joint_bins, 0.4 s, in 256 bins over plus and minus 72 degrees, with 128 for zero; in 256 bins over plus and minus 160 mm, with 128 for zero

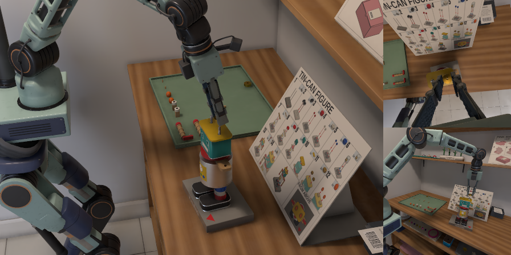R joints 41 32 -12 70 19 72 -64, 473 -414 301, 24 4 -97, 15 -99 0, 25. Torso joints 344. Base. Camera 222 -1551 1012, 14 83 -54, 98 -18 -4

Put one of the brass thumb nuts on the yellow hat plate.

128 127 128 131 128 125 127 0 128 128 128 128
